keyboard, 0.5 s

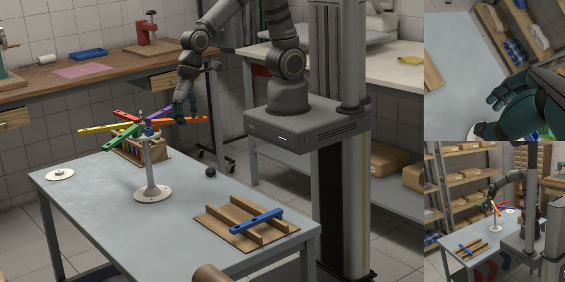R -113 511 1558, 11 98 17, -65 20 -74, 27, tips 12 19 105, 17 59 106, 4 59 106. Base. Camera 775, -3 35 94, 100 9 0

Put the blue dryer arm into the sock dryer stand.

> d66 f49 s57 i3 e33 l5
